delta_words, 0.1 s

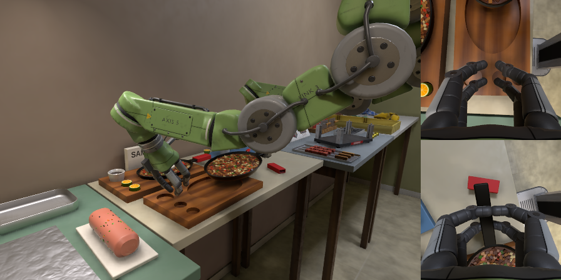R 223 283 956, 30 94 16, 52 -2 -85, 0, tips 18 -4 123, 18 7 123, -18 5 136, -18 -8 136. L -89 294 679, 34 87 37, 74 0 -67, 13, tips 18 15 147, 18 -14 147, -18 -14 146, -18 14 146. Base. Camera 365, 0 23 97, 100 -1 0

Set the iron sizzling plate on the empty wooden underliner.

R left 45 up 1 near 17 tipnear 2 ccw 7 tipleft 5t500512497i500477491m500473469r500527471 L right 0 tipaway 0t500499500i500500500m500500501r500500501 B500500500
